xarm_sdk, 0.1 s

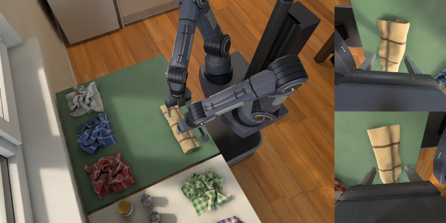R 395 18 877, 7 20 -98, -100 4 -6, 84. L 398 114 876, 5 -21 -98, 100 -4 6, 84. Base. Camera 651 490 1867, -19 -44 -88, -90 44 -3
right.set_servo_cartesian([395.0, 17.5, 876.8, -176.4, 11.8, -91.6])
right.set_gripper_position(647)
left.set_servo_cartesian([398.5, 114.4, 876.4, 176.4, 11.8, 87.2])
left.set_gripper_position(647)
base.move(0.0, 0.0, 0.0)

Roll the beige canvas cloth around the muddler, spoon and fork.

right.set_servo_cartesian([405.9, 23.9, 875.9, -179.0, 13.8, -92.2])
left.set_servo_cartesian([409.0, 110.7, 875.5, 179.0, 13.8, 87.7])
